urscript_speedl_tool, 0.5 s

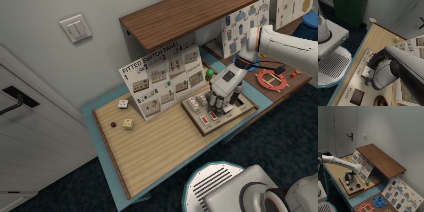R 263 607 354, 20 97 -9, -89 14 -43, 40, tips 21 35 177, 34 96 178, 9 96 178, -14 60 80, -31 59 72. Base. Camera 701, -8 85 51, 100 9 0

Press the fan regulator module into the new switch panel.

speedl(in_tool([-0.001, 0.003, 0.005, 0.01, 0.00, -0.07]), a=5)
rq_move(208)
set_thumb([0.000, 0.000, 0.000])
set_index([0.000, 0.000, 0.000])
set_middle([0.000, 0.000, 0.000])
set_ring([0.000, 0.000, 0.000])
set_little([0.000, 0.000, 0.000])
set_base([0.000, 0.001, 0.000])
